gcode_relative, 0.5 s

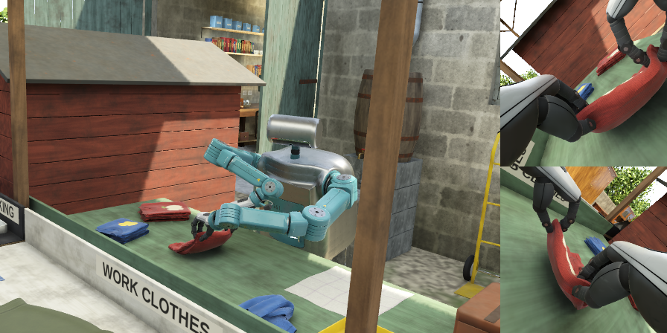R 457 -8 99, 16 -17 -97, 65 -72 23, 3, tips 16 40 123, 20 58 125, 4 59 125. L 599 -6 96, -2 -43 -90, 5 90 -43, 4, tips 17 -40 123, 22 -58 125, 4 -58 125. Base. Camera 1670 1322 718, -68 -70 -20, -72 69 6

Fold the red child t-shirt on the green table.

T1 G91 G1 X2.1 Y-25.3 Z54.0 A1.5 B2.0 C1.9 S0.0
T2 G91 G1 X3.4 Y-20.6 Z54.6 A2.9 B0.0 C1.1 S0.0
